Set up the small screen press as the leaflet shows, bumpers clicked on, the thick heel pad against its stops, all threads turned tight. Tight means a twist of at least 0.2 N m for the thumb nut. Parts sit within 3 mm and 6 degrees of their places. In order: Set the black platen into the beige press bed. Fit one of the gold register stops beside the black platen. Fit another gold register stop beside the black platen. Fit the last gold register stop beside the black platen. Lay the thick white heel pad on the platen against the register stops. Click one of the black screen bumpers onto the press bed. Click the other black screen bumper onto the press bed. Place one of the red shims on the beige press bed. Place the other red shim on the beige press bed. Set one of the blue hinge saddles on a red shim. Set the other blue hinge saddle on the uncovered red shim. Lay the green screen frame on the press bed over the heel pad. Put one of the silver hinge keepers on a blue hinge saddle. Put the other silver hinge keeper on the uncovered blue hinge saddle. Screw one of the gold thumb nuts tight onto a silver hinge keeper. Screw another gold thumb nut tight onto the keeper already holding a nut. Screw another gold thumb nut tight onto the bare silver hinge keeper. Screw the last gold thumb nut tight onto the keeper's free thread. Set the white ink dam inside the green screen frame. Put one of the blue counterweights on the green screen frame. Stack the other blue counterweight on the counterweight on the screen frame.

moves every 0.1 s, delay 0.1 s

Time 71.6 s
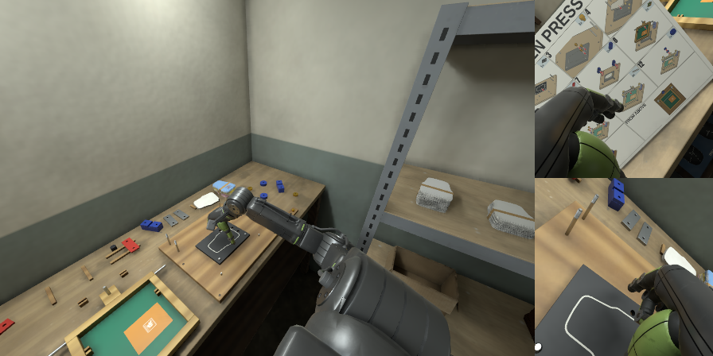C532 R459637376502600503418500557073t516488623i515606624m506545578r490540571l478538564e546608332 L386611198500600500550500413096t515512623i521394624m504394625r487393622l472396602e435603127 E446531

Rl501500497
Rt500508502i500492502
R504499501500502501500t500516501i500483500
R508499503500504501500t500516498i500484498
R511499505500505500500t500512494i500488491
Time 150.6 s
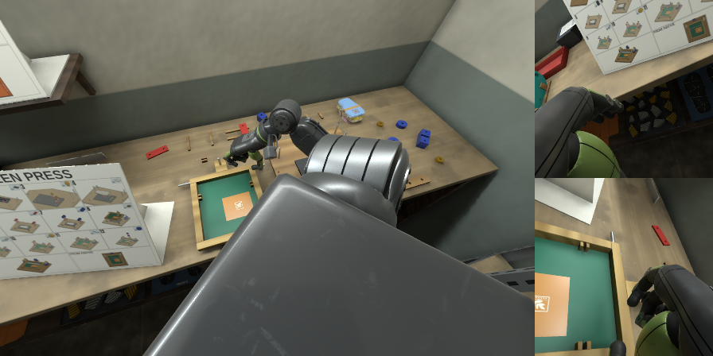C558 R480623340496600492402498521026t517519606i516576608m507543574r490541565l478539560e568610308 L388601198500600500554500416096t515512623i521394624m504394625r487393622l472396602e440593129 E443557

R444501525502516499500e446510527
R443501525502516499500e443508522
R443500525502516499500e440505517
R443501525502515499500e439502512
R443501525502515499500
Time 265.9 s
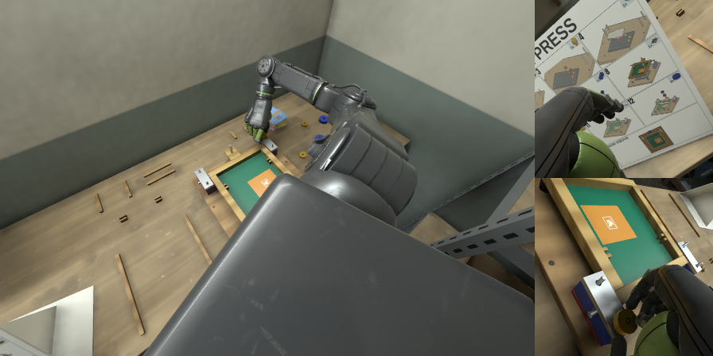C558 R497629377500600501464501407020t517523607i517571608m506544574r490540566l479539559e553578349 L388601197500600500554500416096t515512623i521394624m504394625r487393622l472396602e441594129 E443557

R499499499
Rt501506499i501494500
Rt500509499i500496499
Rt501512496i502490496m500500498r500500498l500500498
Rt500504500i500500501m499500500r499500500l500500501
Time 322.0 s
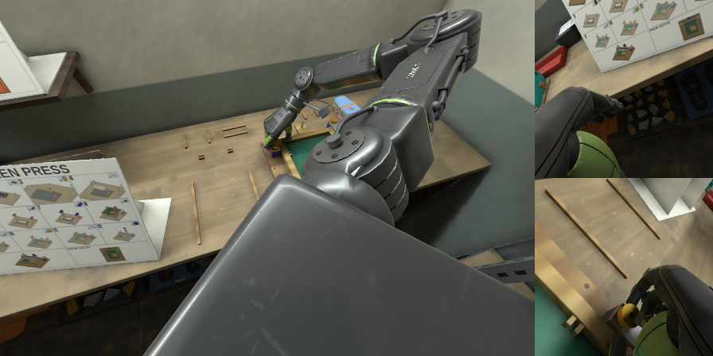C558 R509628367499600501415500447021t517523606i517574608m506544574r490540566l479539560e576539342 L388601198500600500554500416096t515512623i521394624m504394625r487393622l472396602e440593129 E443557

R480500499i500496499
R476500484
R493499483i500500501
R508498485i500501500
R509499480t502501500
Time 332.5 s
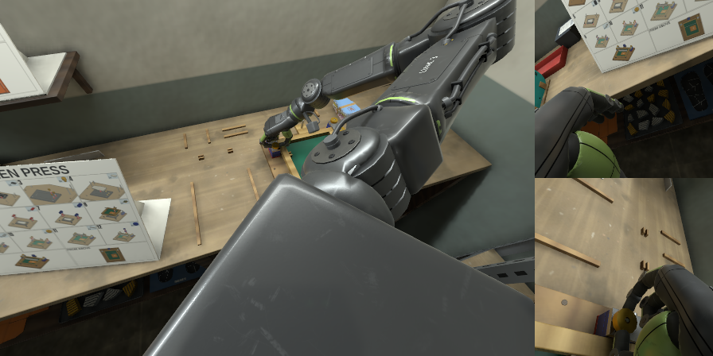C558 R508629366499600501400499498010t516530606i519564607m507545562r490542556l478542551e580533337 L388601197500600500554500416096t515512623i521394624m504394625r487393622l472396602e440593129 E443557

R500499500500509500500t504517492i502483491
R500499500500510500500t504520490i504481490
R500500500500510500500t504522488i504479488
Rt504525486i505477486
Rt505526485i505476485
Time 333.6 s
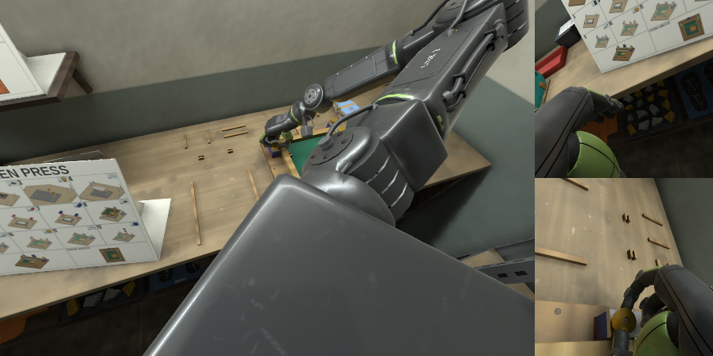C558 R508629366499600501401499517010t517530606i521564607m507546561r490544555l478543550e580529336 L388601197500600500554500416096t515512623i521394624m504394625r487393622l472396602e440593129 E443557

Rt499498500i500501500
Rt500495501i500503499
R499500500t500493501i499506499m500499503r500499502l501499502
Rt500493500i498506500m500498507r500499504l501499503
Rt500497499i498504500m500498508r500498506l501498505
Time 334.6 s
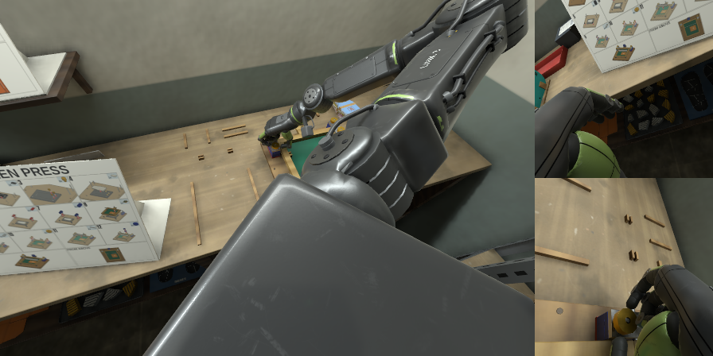C558 R508629365499600501401499514021t516522606i517572607m507544573r490540563l479539557e580530337 L388601197500600500554500416096t515512623i521394624m504394625r487393622l472396602e440593129 E443557

R499499500500485500500r500501501l500500501
R499499500500484500500r500501501l500500501
R499500500500483500500
R499500499500482500500
R499499500500483499500
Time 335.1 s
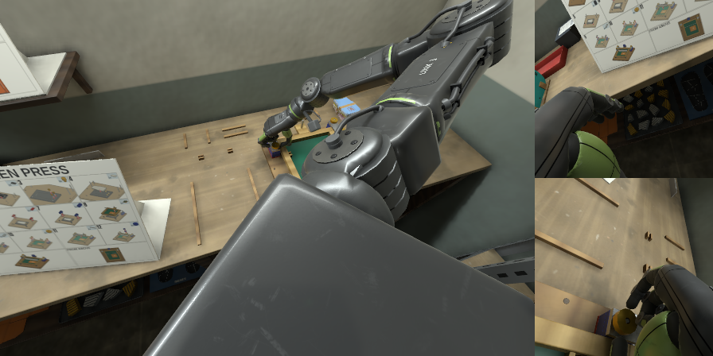C558 R508629365499600501401499487021t516522606i517572607m507544574r490540566l478539559e580535338 L388601197500600500554500416096t515512623i521394624m504394625r487393622l472396602e440593129 E443557

R500499500500483499500
R499499500500483500500
R499500500500484500500
R499500499500487500500
R499499500500490500500
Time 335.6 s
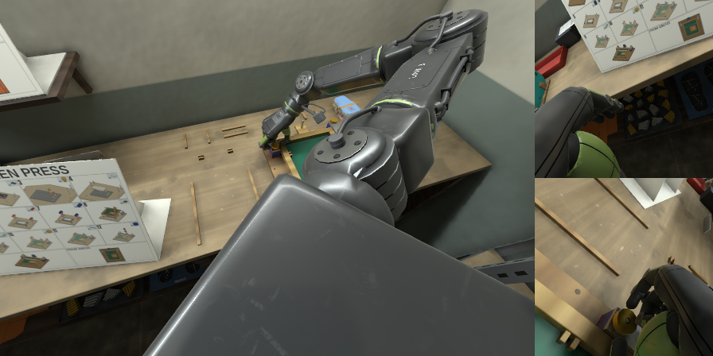C558 R508629365500600501410500457021t516522606i517572607m507544574r490540566l478539559e577540341 L388601197500600500554500416096t515512623i521394624m504394625r487393622l472396602e440593129 E443557

R502499501500494500500
R505499503
R506499508
R504499516
R493500512i500498500
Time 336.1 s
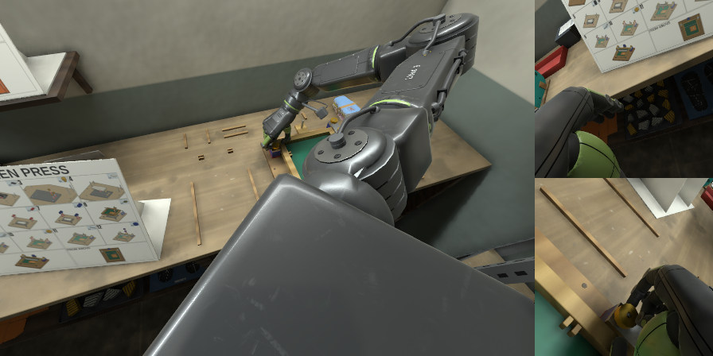C558 R509629367500600500414500448022t516522606i517573607m507544574r490540566l478539559e576541342 L388601197500600500554500416096t515512623i521394624m504394625r487393622l472396602e440593129 E443557

R477500497i500495500
R477500484
R497499484
R510498485501500500500i500501500
R508499479t502501501i500501500
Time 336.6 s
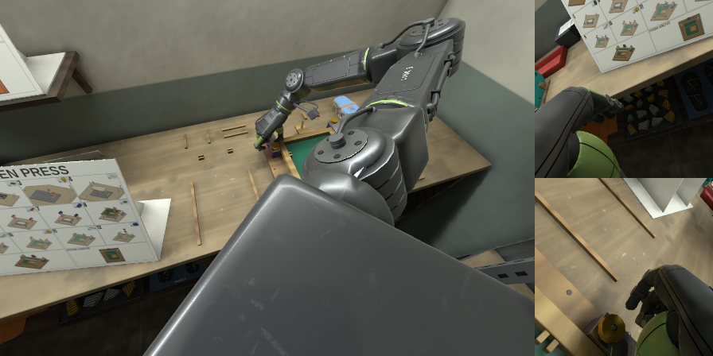C558 R504629365500600501414500449021t515521606i517571608m507544574r490540566l478539559e575542343 L388601197500600500554500416096t515512623i521394624m504394625r487393622l472396602e441593129 E443557

R507500481t505502501
R511499492t508503500
R509498502t508504499
R501498512t502501499
R496500511t499500500
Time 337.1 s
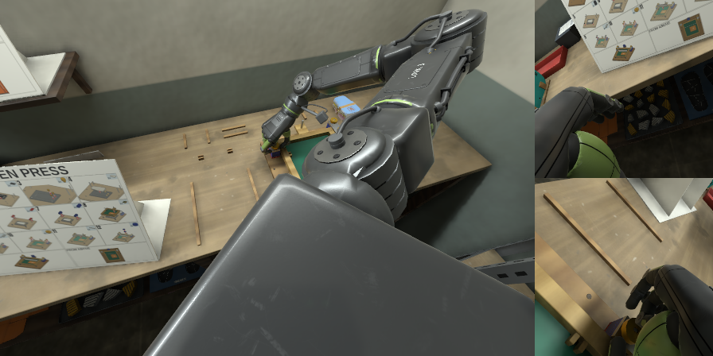C558 R509628362500600501414500448020t518523607i517572608m507544574r490540566l478539559e577539341 L388601197500600500554500416096t515512623i521394624m504394625r487393622l472396602e440593129 E443557

Rt498499500
hold
hold
hold
hold
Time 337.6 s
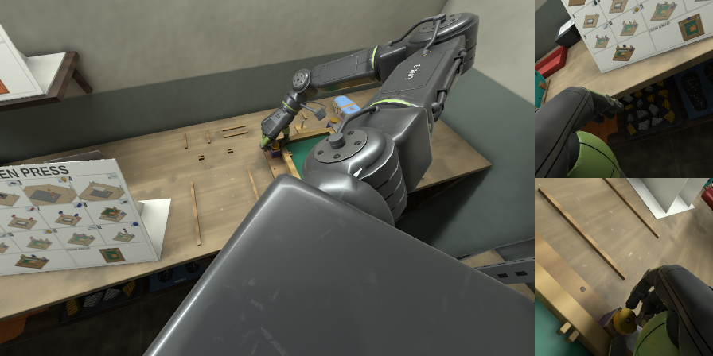C558 R508629365500600501414500448021t517522607i517572608m507544574r490540566l478539559e576541342 L388601197500600500554500416096t515512623i521394624m504394625r487393622l472396602e440593129 E443557

R499499500t501506500i501494500
Rt501509499i501495499
Rt501512496i502489496m500500498r500500498l501501499
Rt500504500i500495500m500500501r500500501l501500500
Rt500504498i501491497m500500499r500500499l500500499
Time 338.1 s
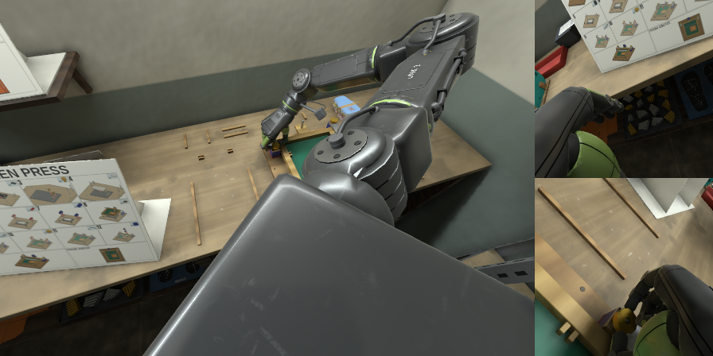C558 R508629365500600501414500448012t518529606i518567607m507544573r490540565l479539559e576541342 L388601197500600500554500416096t515512623i521394624m504394625r487393622l472396602e440593129 E443557

Rt501515493i503482491m500500497r500500497l500500498
R500499499500501500500t503525486i506476484r500500497
R500499500500508500500i505477485m500500497r500500497l501501497
R500498500500514500500t504527485i506475484m500500497r500500497
R500498501500515500500m500500497l501501498
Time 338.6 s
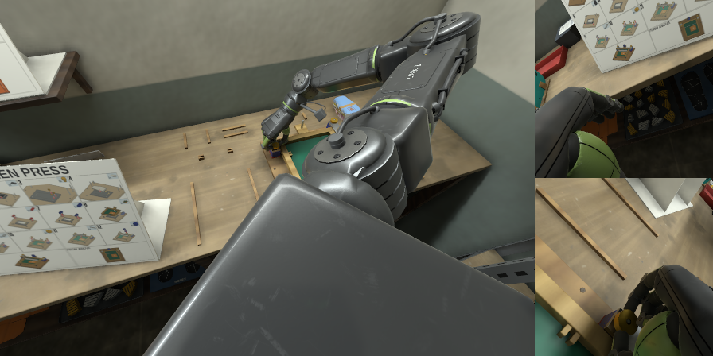C558 R508629365500600501412500452009t517530606i518564606m507544570r490540563l479540556e577540341 L388601197500600500554500416096t515512623i521394624m504394625r487393622l472396602e440593129 E443557

R499498503500514500500t502525486m500500497r500500497l500500498
R499498504500513500500i505476485m500500497l500500498
R499498504501512500500m500500497r500501497l500500498
R499498504501512500500
R499499504500512500500m500501498l500501498
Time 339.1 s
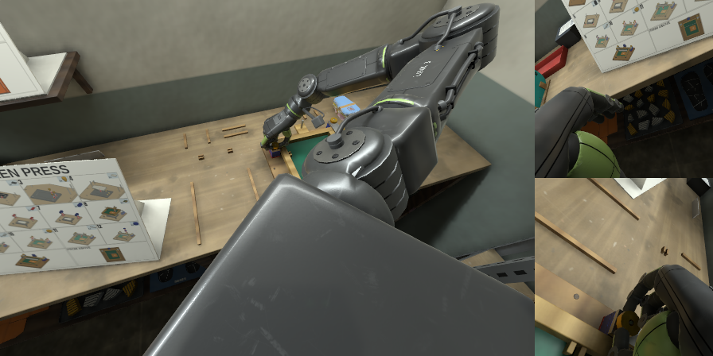C558 R508629365500600501404500474007t517531606i519563607m507544565r490540558l479540553e579537339 L388601198500600500554500416096t515512623i521394624m504394625r487393622l472396602e440593129 E443557

R498499504500509501500t504523486i504477485r500501499
R499499504500506501500t505522487i504478486
R499499504500505500500i504478487r499501499
R499499505501505500500t504521488i504479487r499501499l500501500
R499498505501505500500i504479488
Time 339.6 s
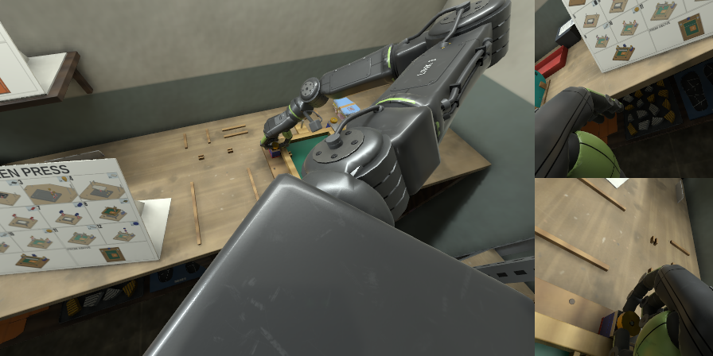C558 R508629364500600500401500487008t517531606i518563607m507545563r490542557l478541551e580535338 L388601198500600500554500416096t515512623i521394624m504394625r487393622l472396602e440593129 E443557

R499498505500505500500t503520488i504480488
R499499505500505500500
R499499505500505500500t503520489
R499499504501505500500t503519489i503480488
R499499504501505500500
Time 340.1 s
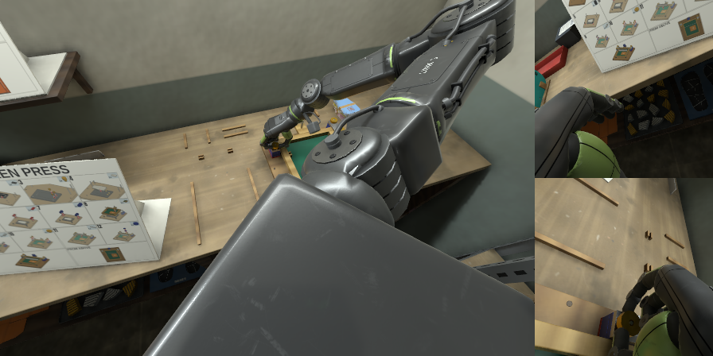C558 R508629365500600500400500494008t518531606i519563607m507545563r490543556l478542551e580534337 L388601198500600500554500416096t515512623i521394624m504394625r487393622l472396602e440593129 E443557

R499499505500505500500
R499499505500505500500
R499499505500507500500
R500499505500510500500
R500499505500509500500
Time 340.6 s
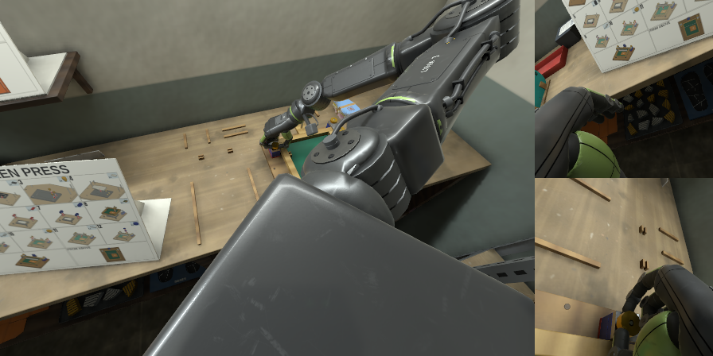C558 R508629365500600501400500502008t518531606i519563607m507545563r490543556l478542551e580532337 L388601198500600500554500416096t515512623i521394624m504394625r487393622l472396602e440593130 E443557

R500499505501507500500
R500499505501506500500
R500499505500505500500
R500499505500505500500
R500499505500505500500
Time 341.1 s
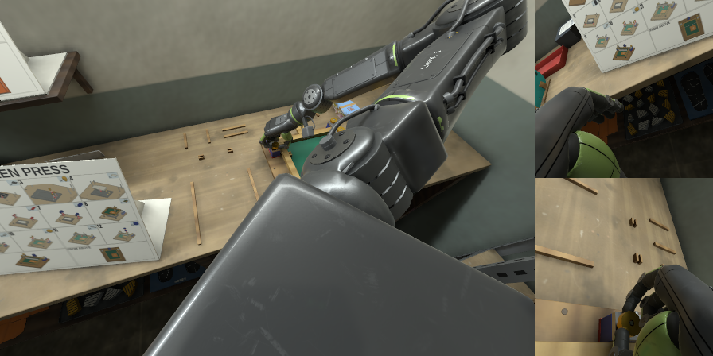C558 R508629364500600501401500513008t517531606i519563607m507545563r490543556l478542551e580530337 L388601198500600500554500416096t515512623i521394624m504394625r487393622l472396602e440593130 E443557

hold
hold
R500500501500500500500
hold
Rt505519490i503482490
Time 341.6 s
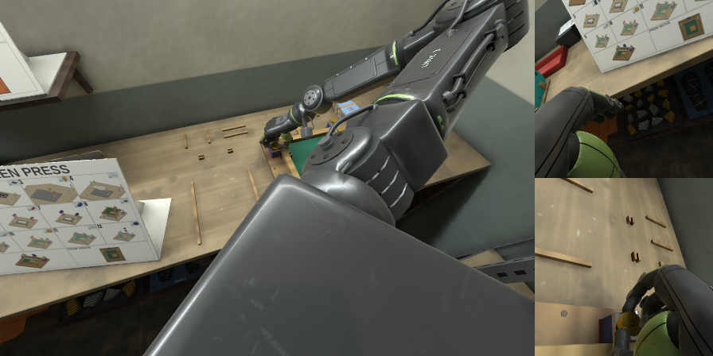C558 R508629364500600500401500515007t517532606i519562607m507545563r490543556l478542551e580529337 L388601198500600500554500416096t515512623i521394624m504394625r487393622l472396602e440593130 E443557

hold
Rt504516493i503485492
Rt497501499i501497498
Rt494492502i500505501
Rt495490504i500506501
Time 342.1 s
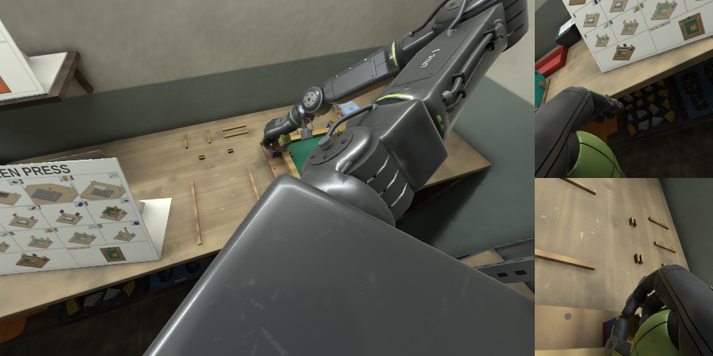C558 R508629363500600500401500515000t523538604i519557605m507545563r490543556l478542551e580529337 L388601198500600500554500416096t515512623i521394624m504394625r487393622l472396602e441593130 E443557

Rt495490503i500507501
hold
Rt498498499
hold
R500499500t500497499i499503500m500500501r500500501l500500501
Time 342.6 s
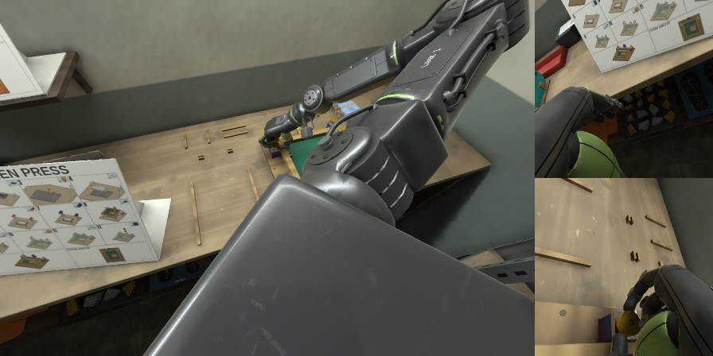C558 R508629364500600501401500516014t517526607i519567607m507545563r490543556l478542551e580529336 L388601197500600500554500416096t515512623i521394624m504394625r487393622l472396602e440593129 E443557

R500491501500501500500t500494500i498507500m500499505r500499502l501498503
R502481503i497508500m500498507r500498506l501497504
R515476502500502500500i499504500m500499507r500499504l500499504
R532476500500504500500m500500506l500499502
R548485497500505500500r500500502l500500502
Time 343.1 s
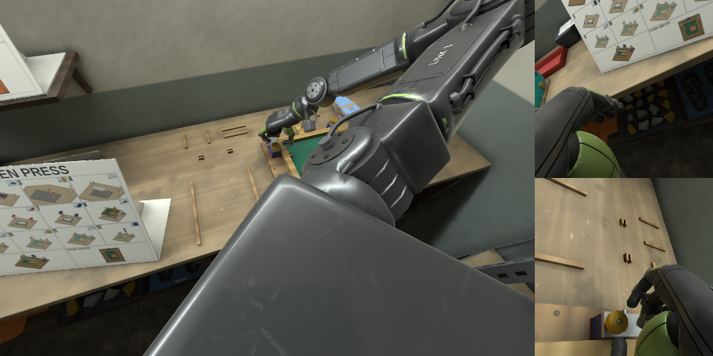C558 R511622365500600501402500518023t516521606i516574607m507543570r490541561l478540555e583525332 L388601197500600500554500416096t515512623i521394624m504394625r487393622l472396602e440593129 E443557

R557497496500505500500
R561505497500505500500r500500502l501500502
R562506497500506500500r500500502e523510460
R562506497500506500500r500500502l501500502e518508463
R561505498499505499500r500500502e514509468
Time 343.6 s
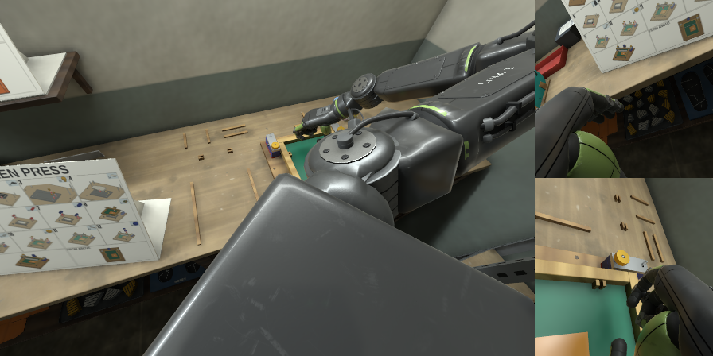C558 R541621364499600501404499527023t516521606i517574607m507544574r490541564l478539558e597527311 L388601198500600500554500416096t515512623i521394624m504394625r487393622l472396602e440593129 E443557

R560505498499505499500e512513471
R561505498500506499500r500499501e510514474
R561506498500506499500e508515478
R561506498500505499500e506516483
R561505498500505500500e504516490
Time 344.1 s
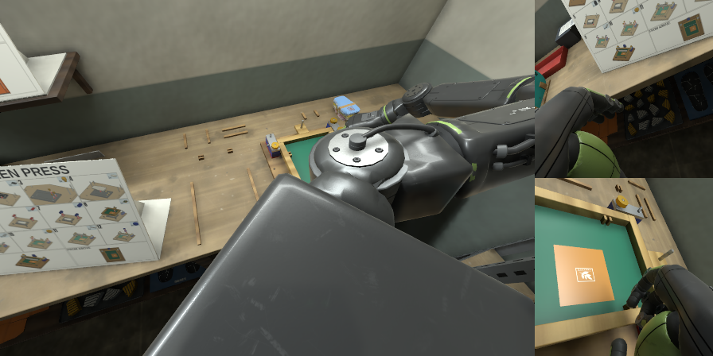C558 R574624362500600501407499538023t516521606i517574607m507544574r490540566l479539559e603534295 L388601198500600500554500416096t515512623i521394624m504394625r487393622l472396602e440593129 E443557

R562506497500505500500e502515495
R555512498500505499500e502522501
R547519499499505499500e501529503
R531523499e499532502
R512523500500501499500
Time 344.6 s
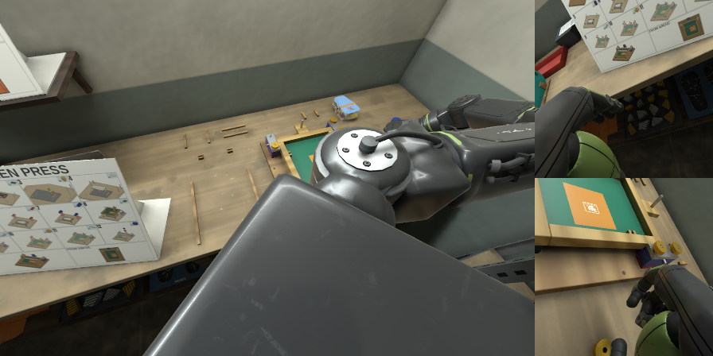C558 R605630361499600500411499546023t516521606i517574607m507544574r490540566l479539559e605546293 L387601198500600500554500416096t515512623i521394624m504394625r487393622l472396602e440593129 E443557

R501515501
R499505500
hold
hold
R499499500
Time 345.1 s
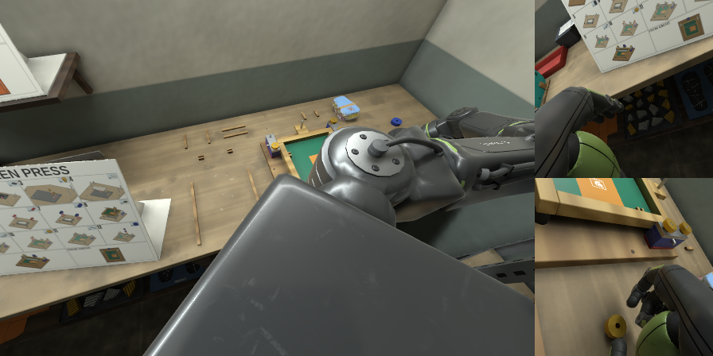C558 R608638361500600500412500547023t516521606i517574607m507544574r490540566l479539559e604554294 L387601198500600500554500416096t515512623i521394624m504394625r487393622l472396602e440594129 E443557

hold
hold
R498499501
hold
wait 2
R499506502
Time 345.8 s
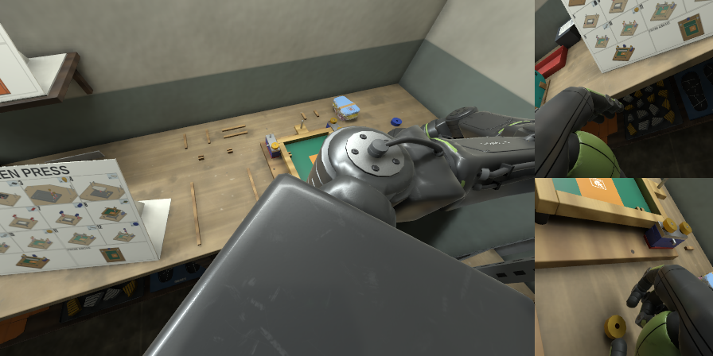C558 R608638361500600500412500547023t516521606i517574607m507544574r490540566l479539559e604554294 L387601198500600500554500416096t515512623i521394624m504394625r487393622l472396602e440594129 E443557

R499512504
R499515503
R499515501500499499500
R499509500
R499502500
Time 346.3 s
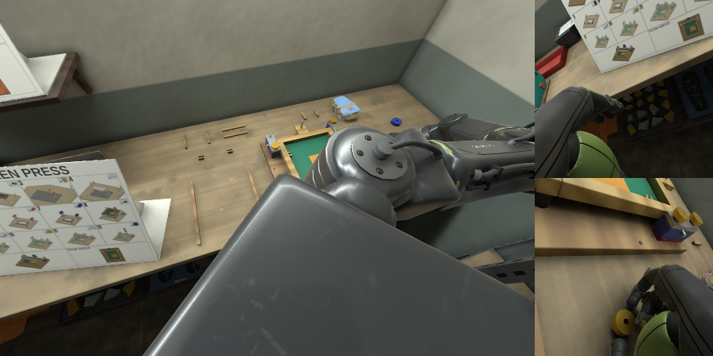C558 R608645362500600500411500546023t516521606i517574607m507544574r490540566l479539559e603559296 L387601198500600500554500416096t515512623i521394624m504394625r487393622l472396602e440594129 E443557

hold
Rt501506500i500495500
Ri500498500
Rt500503499i500498499m500500499r500500499l500500499
Rt500506500i500496500m500500501r501500500l500500501
R499499500t500501501r500500501
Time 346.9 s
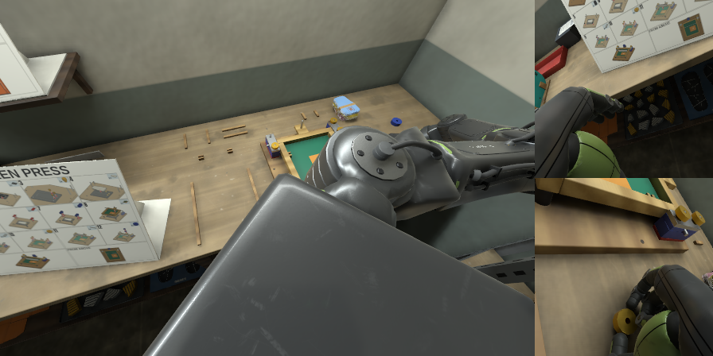C558 R608645362501600500411500546017t517526606i517571607m507544573r490540565l479539559e603559296 L387601198500600500554500416096t515512623i521394624m504394625r487393622l472396602e440594129 E443557

Rt500501501i500496501r500500501
Rt500501500i500496501
Ri500501500
Rt500499499i500499499
Rt500501498i500497498m500500498r500500498l500500498
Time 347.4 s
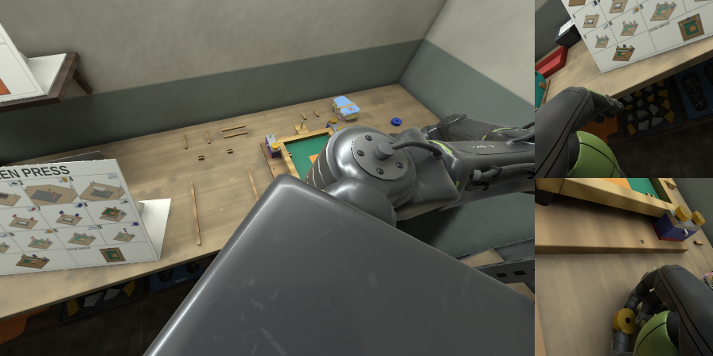C558 R608645362501600500411500546012t517528607i517567608m507544574r490540566l479539560e603559297 L387601198500600500554500416096t515512623i521394624m504394625r487393622l472396602e440594129 E443557

Rt501503498i501494498m500500497r500500497
Rm500500497r500500497l501500497
Rt501505499i501495499m500500497r500500497
Rt500505499m500500497r500500497l501501497
Rm500500497r500500497
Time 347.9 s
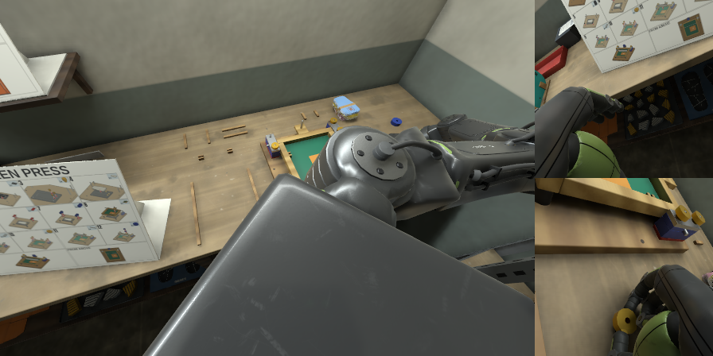C558 R608645362501600500411500546011t518528606i518565607m507544570r490540563l479540557e603559296 L387601198500600500554500416096t515512623i521394624m504394625r487393622l472396602e440594129 E443557

Ri501494498m500500497r500500497l500500498
Rt500505499m500500497r500500497l500500498
R499498500
R499490500t500505498m500500497r500501498l500501498
R498479500
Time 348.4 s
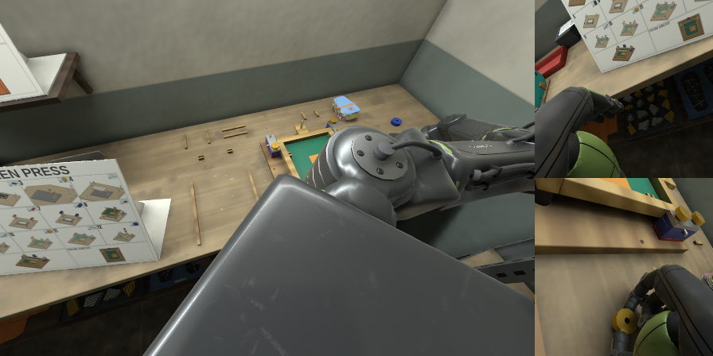C558 R608644362501600500411500546010t518529607i518564608m507544566r490540558l479540553e603559296 L387601198500600500554500416096t515512623i521394624m504394625r487393622l472396602e440594129 E443557

R494464500500498500500
R487455502500496500500m500501498r500501499l500501498
R469463505500491500500
R451476508499486501500
R441487510499483501500r499501499e496484514
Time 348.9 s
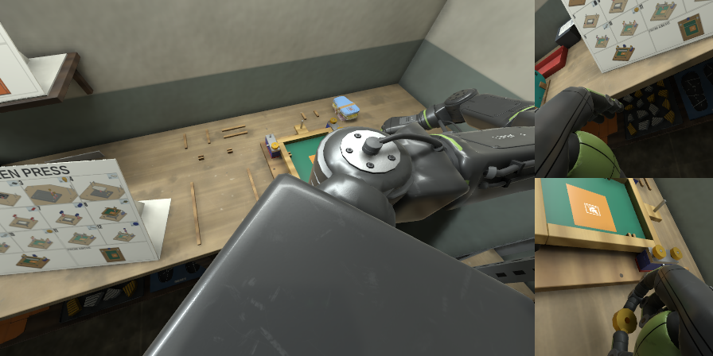C558 R599627364501600501407501537011t518529606i518564608m507545563r490541557l478542551e605547294 L387601198500600500554500416096t515512623i521394624m504394625r487393622l472396602e440594130 E443557

R439492510500483500500 Le500501500
R439494510500483500500
R440492510500484500500
R439494510500483501500
R440493510500484501500
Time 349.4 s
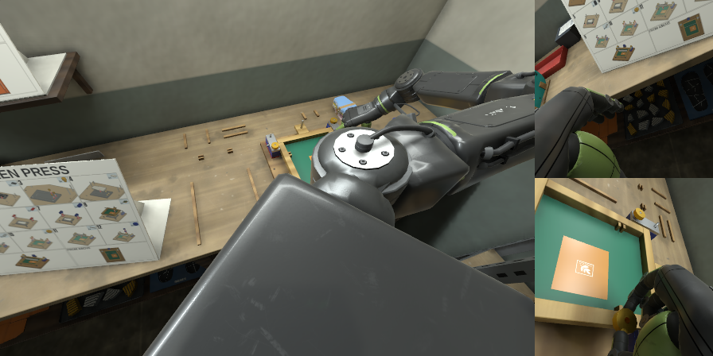C558 R567623369501600500400501507011t518529606i518564608m507545563r490542556l478542550e602540304 L388601198500600500554500416096t515512623i521394624m504394625r487393622l472396602e440593129 E443557

R440494510500484500500
R440494510500483500500
R439493510500483501500
R439493510500483501500
R439493510500484500500
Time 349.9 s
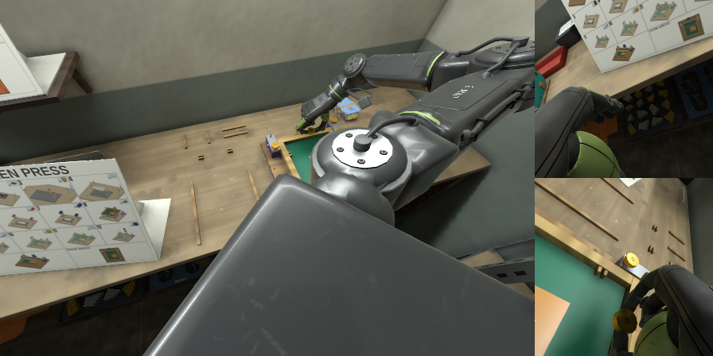C558 R535619374500600500403500475011t518529606i518564608m507545563r490542556l478542550e593542323 L388601197500600500554500416096t515512623i521394624m504394625r487393622l472396602e440594129 E443557

R440494510501484500500
R443497509501484501500
R449502508500486501500
R466510506500491500500
R485515502500495500500
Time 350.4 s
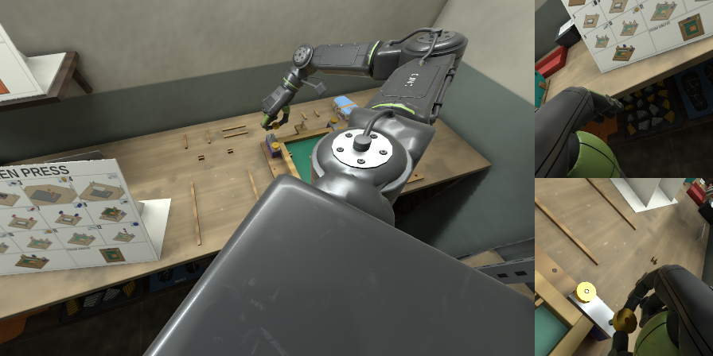C558 R506619379499600500414500449011t518529606i518564608m507545563r490542556l478542550e576546343 L388601197500600500554500416096t515512623i521394624m504394625r487393622l472396602e441594129 E443557

R497511500
hold
hold
hold
hold
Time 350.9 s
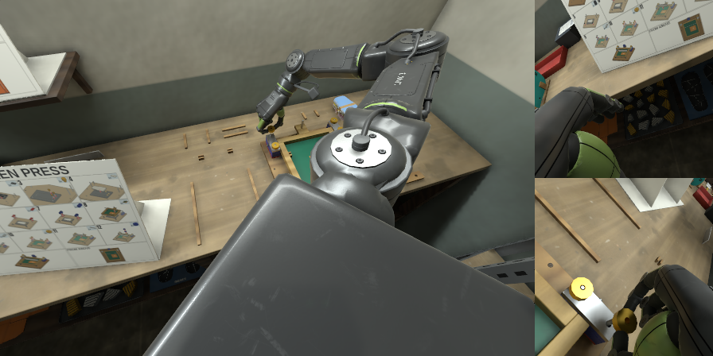C558 R504623379499600500415500447011t518529606i518564608m507545563r490542556l478542550e571548346 L388601197500600500554500416096t515512623i521394624m504394625r487393622l472396602e440594129 E443557

hold
R500500499
R499501498
R499502497499500500500
R499502496
R499503497499500500500
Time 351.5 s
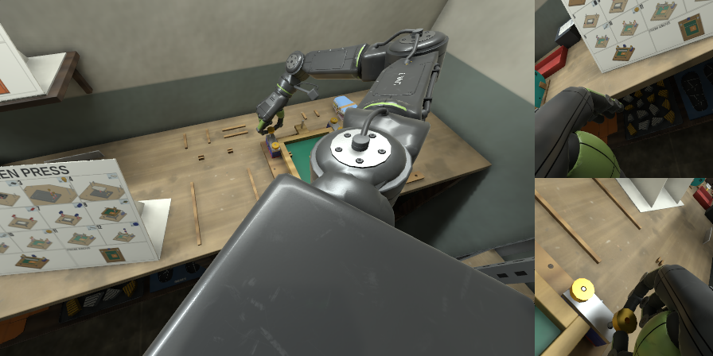C558 R504624379499600500415499447011t518529606i518564608m507545563r490542556l478542550e571548346 L388601197500600500554500416096t515512623i521394624m504394625r487393622l472396602e440593129 E443557

R499503498
R500504499
R500504500
R500503500
R499503499
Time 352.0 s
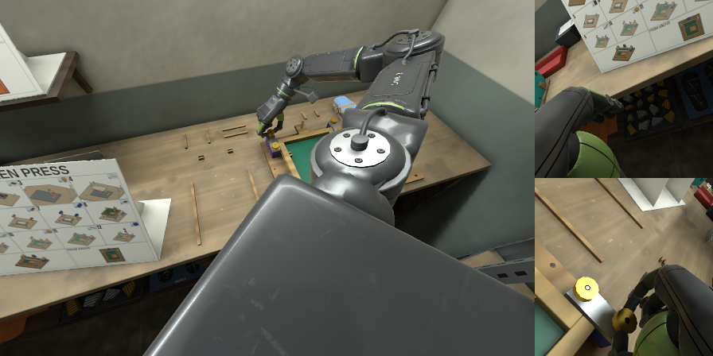C558 R504626378499600499415499447011t518529606i518564608m507545563r490542556l478542550e570548347 L388601197500600500554500416096t515512623i521394624m504394625r487393622l472396602e440593129 E443557

R499503499
R500504500
R500503500
hold
R500499500
